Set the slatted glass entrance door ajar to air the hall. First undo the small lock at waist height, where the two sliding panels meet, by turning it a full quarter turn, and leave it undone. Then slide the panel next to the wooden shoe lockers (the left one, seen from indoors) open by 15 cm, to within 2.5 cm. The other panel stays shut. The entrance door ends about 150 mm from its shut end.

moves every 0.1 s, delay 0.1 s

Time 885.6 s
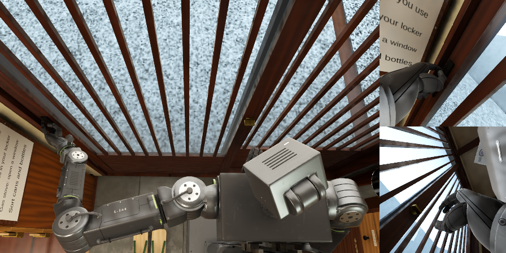C569 R559746323534498594493400501026t513521604i518559605m504559605r489560602l477561592e612772245 L379755352495537593600501505000t528435579i523407602m505467554r492468549l482469546e429699256

hold
L503501506499502500500i501502501
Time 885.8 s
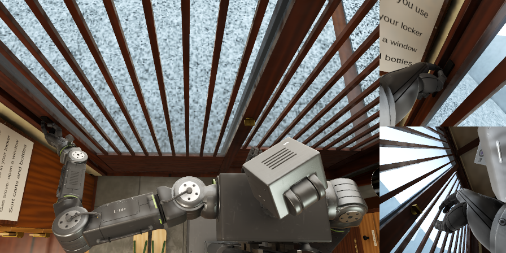C569 R558746323535498594493400501026t513521604i518559605m504559605r489560602l477561592e612772245 L379755352495537593600501505000t528435579i524406601m505467554r492468549l482469546e429699256

L506501509499503501500
L512501510
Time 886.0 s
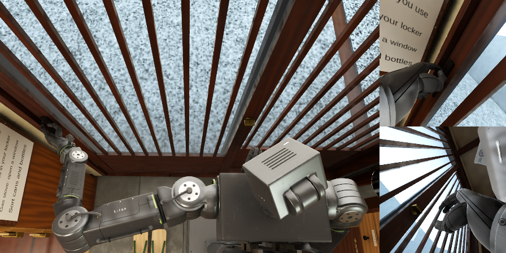C569 R558746323535498594493400501026t513521604i518559605m504559605r489560602l477561592e612772245 L379755352495537593600502505000t528435579i524405601m505467554r492468549l482469546e429699256

L517501509i502505502
L525501507i503506503
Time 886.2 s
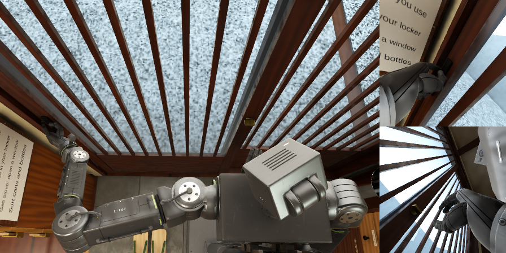C569 R558746323535498594493400501026t513521604i518559605m504559605r489560602l477561592e612772245 L381755353495537593600502505000t528435579i523400599m505467554r492468549l482469546e429699257

L532500505i503510505
L540499504i502517507
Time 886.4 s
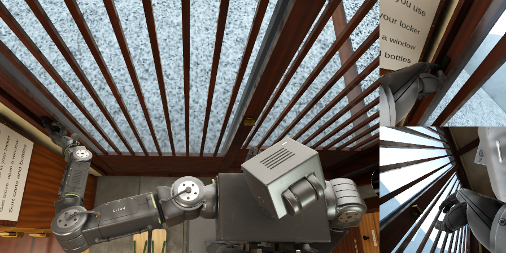C569 R558746323535498594493400501026t513521604i518559605m504559605r489560602l477561592e612772245 L384756353495537593600502505000t528435579i524393595m505467554r492468549l482469546e429699257

L546498503i501523510
L550498503e501499496
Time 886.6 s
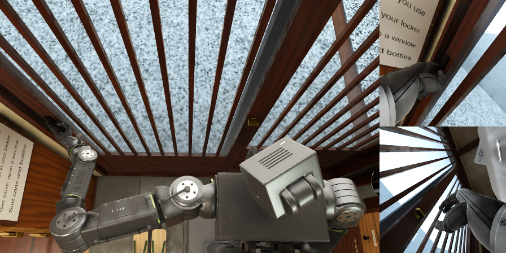C569 R558746323535498594493400501026t513521604i518559605m504559605r489560602l477561592e612772245 L389756353495537593600502505000t528435579i524391593m505467554r492468549l482469546e429698256

L550498503i501527512e501501496
L547499503i501528511
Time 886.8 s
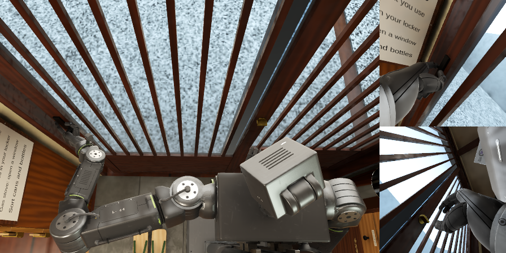C569 R558746323535498594493400501026t513521604i518559605m504559605r489560602l477561592e612772245 L397756353495537593600502504000t528435579i524394594m505467554r492468549l482469546e429697255

L542499503i502526510
L536500505i502525508
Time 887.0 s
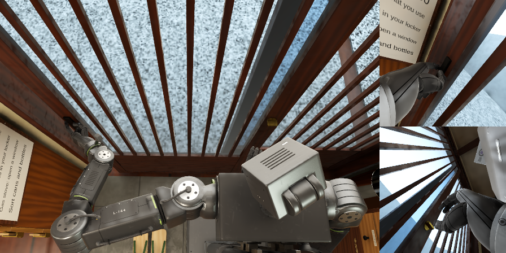C569 R559746323535498594493400501026t513521604i518559605m504559605r489560602l477561592e612771245 L404755352495537593600502505000t528435579i524400598m505467554r492468549l482469546e430697254

L531501506i502523506
L525501508i501522505
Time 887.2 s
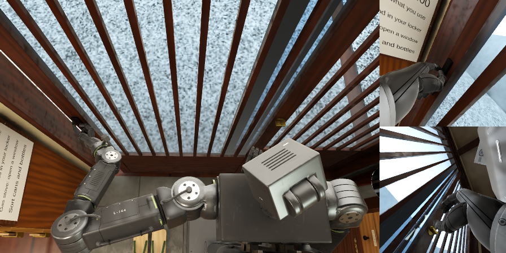C569 R558746323535498594493400501026t513521604i518559605m504559605r489560602l477561592e612772245 L410755352494537593600502506000t528435579i524405601m505467554r492468549l482469546e430697254

L520501508i501521505
L516501508i501521505
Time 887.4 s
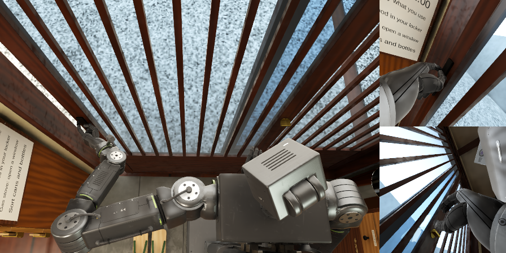C569 R558746323535498594493400501026t513521604i518559605m504559605r489560602l477561592e612772245 L413755352493537593600502506000t528435579i525406601m505467554r492468549l482469546e429697255

L512501508
Li500521505
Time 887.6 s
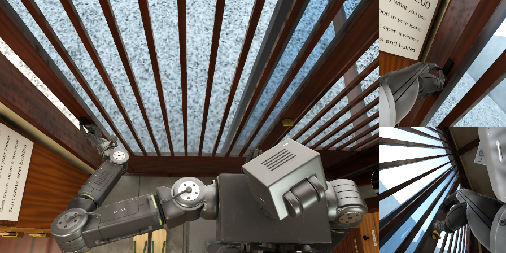C569 R558746323535498594493400501026t513521604i518559605m504559605r489560602l477561592e612772245 L415755352493537593600502506000t528435579i525406601m505467554r492468549l482469546e429698256

Li500522505
hold
